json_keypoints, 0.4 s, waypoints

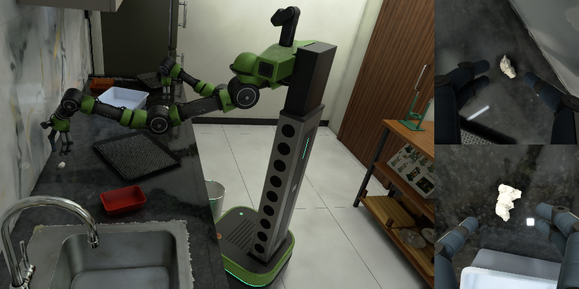R 722 25 940, 0 0 -100, -74 67 0, 76, tips 0 -47 146, 12 46 147, -12 46 146. L 599 780 940, -14 26 -96, 99 9 -12, 44, tips 0 31 145, 12 -30 147, -12 -30 147. Base. Camera -557 1364 1709, 47 -73 -50, -80 -59 11
{"right": {"points": [722.3, 24.8, 1060.3, 757.7, -7.4, 940.3, 686.9, 57.0, 940.3], "thumb": [0.0, -47.0, 145.5], "index": [11.5, 45.7, 146.5], "middle": [-11.5, 46.0, 146.5]}, "left": {"points": [615.1, 749.4, 1055.1, 630.1, 783.1, 936.6, 567.2, 777.4, 944.1], "thumb": [0.0, 31.0, 145.3], "index": [11.5, -29.8, 146.5], "middle": [-11.5, -29.7, 146.5]}, "base": [0.0, 0.0, 0.000]}

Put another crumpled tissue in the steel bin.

{"right": {"points": [722.3, 24.9, 1060.2, 757.8, -7.4, 940.2, 686.7, 57.3, 940.2], "thumb": [0.0, -47.5, 145.5], "index": [11.5, 45.8, 146.5], "middle": [-11.5, 46.3, 146.5]}, "left": {"points": [596.4, 782.2, 1056.4, 625.3, 795.3, 936.4, 567.5, 768.4, 936.5], "thumb": [0.0, 30.7, 145.1], "index": [11.5, -30.3, 146.3], "middle": [-11.5, -30.2, 146.3]}, "base": [-0.1, 0.0, -0.001]}
